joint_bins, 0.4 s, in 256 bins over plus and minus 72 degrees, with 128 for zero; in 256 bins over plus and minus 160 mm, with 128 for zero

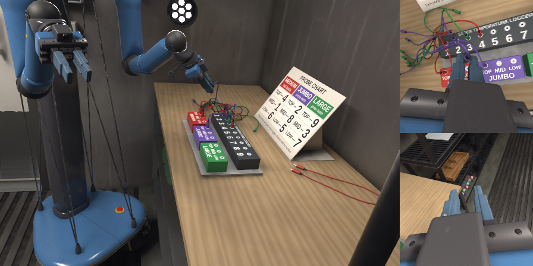R joints 17 0 143 0 -75 0, 524 -353 388, 89 -28 -37, -30 -95 0, 27. L joints -15 2 122 -39 -104 19, 489 247 220, 39 53 -75, 43 -83 -37, 10. Torso joints 756. Base. Camera 1058 -730 581, -46 77 -44, 83 56 10

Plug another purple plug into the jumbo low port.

128 128 128 128 128 128 73 121 130 109 135 154 165 1 128 128 128 128
